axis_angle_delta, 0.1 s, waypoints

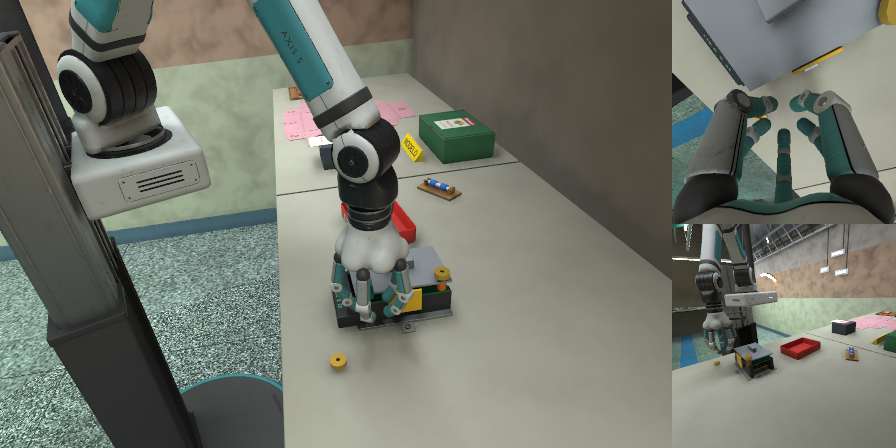R 318 -388 96, 0 0 -100, -19 -98 0, 35, tips 0 -26 147, 24 -8 147, 15 20 147, -15 20 147, -24 -8 147. Base. Camera 63 -825 555, 36 77 -52, 88 -47 -9

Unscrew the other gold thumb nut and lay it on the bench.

position: 5.4 0.4 1.9; rotation: 0.00 0.00 -1.00 42.3; gripper: 3.5; thumb: 0.0 0.0 0.0; index: 0.0 0.0 0.0; middle: 0.0 0.1 0.0; ring: 0.0 0.0 0.0; little: -0.1 -0.1 0.0
base: 0.0 0.1 0.0
